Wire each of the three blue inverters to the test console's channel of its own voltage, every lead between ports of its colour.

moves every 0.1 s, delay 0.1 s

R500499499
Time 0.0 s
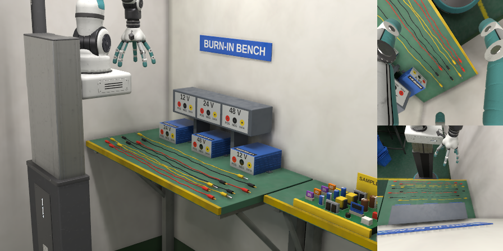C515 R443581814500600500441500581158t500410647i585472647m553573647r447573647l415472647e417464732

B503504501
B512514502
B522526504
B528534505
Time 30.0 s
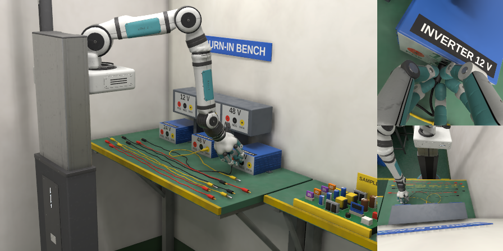C515 R556680770554578532528519406019t500482646i513495645m510514646r490515646l483495646e501531749

R493499495i508498502r497502500
R491494494500503500500i505499502m501501500r499500500
R489488493500506500500i501500501
R489487495500510500500i499500500
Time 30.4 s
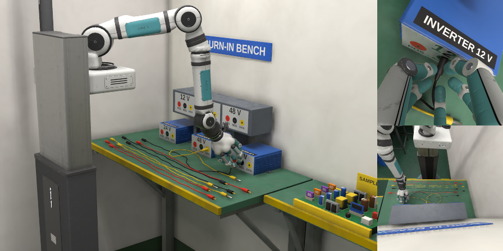C515 R553679768555578530525520405026t500479646i521493647m512517647r487517647l480493647e500531748

R491490497500515500500
R493493499500517500500
R493495500500518499500
R494496500500518499500
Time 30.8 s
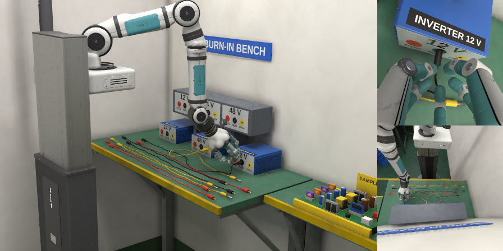C515 R550675766561577518503520402026t500479646i520493647m512517647r487517647l480493647e499526753

R494497500500518500500
R496497501500518500500
R496498501499518500500
R496498501499518500500
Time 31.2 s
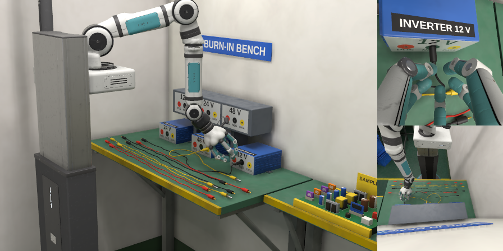C515 R548674766564577500476520405026t500479646i520493647m513517647r487517647l480493647e497524762

R496498501500519500500
R496499501500519499500
R496500501499518499500
R496500501499518500500
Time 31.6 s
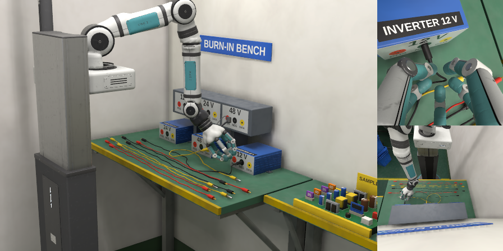C515 R547674766562577482451520415026t500479646i520493647m513517647r487517647l480493647e494524771

R497499501500518500500
R497499501500518500500
R497500501500519500500
R496500501500519500500
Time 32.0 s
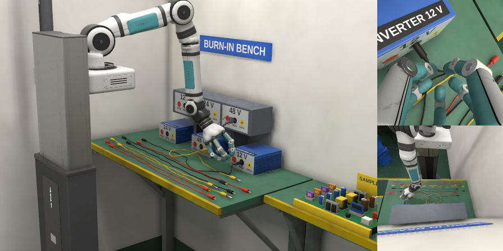C515 R545674767554577466429520432026t500479646i520493647m513517647r487517647l480493647e492526778

R496500501500518500500
R497501501500517500500
R498501501500516500500
R498500501500512500500
